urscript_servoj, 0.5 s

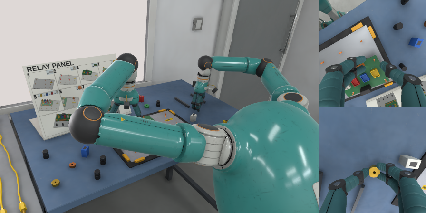R joints 117 66 -73 106 100 -92 -48, 501 -156 38, 0 0 -100, -41 91 0, 13, tips 0 -15 144, 12 15 146, -12 15 146. L joints 108 98 -55 120 111 -100 -68, 418 309 117, 1 0 -100, 51 86 0, 29, tips 0 24 145, 12 -23 146, -12 -22 146. Torso joints 355. Base. Camera -304 712 623, 70 -54 -46, -58 -81 8
servoj([2.0359, 1.1601, -1.2769, 1.8538, 1.7440, -1.5970, -0.8331]) # right
rq_move(228) # right
set_thumb([0.000, -0.015, 0.144]) # right
set_index([0.012, 0.015, 0.146]) # right
set_middle([-0.012, 0.015, 0.146]) # right
servoj([1.8888, 1.7056, -0.9602, 2.0934, 1.9438, -1.7488, -1.1867]) # left
rq_move(196) # left
set_thumb([0.000, 0.024, 0.145]) # left
set_index([0.012, -0.023, 0.146]) # left
set_middle([-0.012, -0.022, 0.146]) # left
set_torso([0.355])
set_base([0.000, 0.000, 0.0000])

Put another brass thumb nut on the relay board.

servoj([2.0675, 1.1476, -1.1844, 1.9531, 1.8088, -1.6778, -1.7260]) # right
rq_move(254) # right
set_thumb([0.000, 0.005, 0.134]) # right
set_index([0.012, -0.001, 0.139]) # right
set_middle([-0.012, -0.001, 0.139]) # right
set_middle([-0.012, -0.023, 0.146]) # left
set_base([0.000, 0.000, -0.0001])
